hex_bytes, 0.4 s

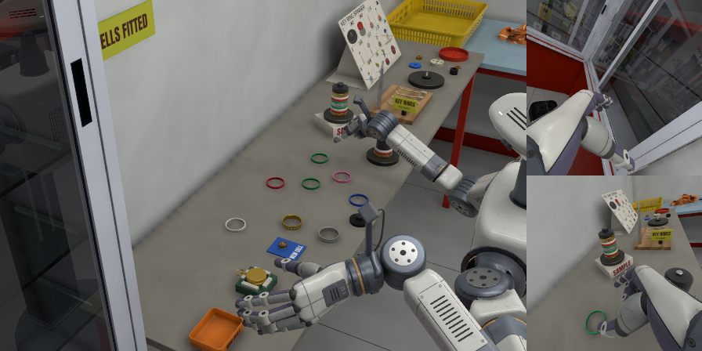R 253 1016 1816, -67 67 33, 43 -1 90, 48, tips 16 4 125, 15 90 126, 6 43 74, -10 40 66, -21 39 60. L -5 695 754, -82 32 47, 50 0 87, 96, tips 15 12 123, 21 -106 124, 4 -106 125, -13 -107 122, -28 -104 102. Base. Camera 1127, 0 54 84, 100 1 0

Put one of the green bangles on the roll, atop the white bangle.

6F176BAE48238087DA811800800800800800800800800800800800800800800800800800800800800800000800800800800800800800800800800800800800800800800800800
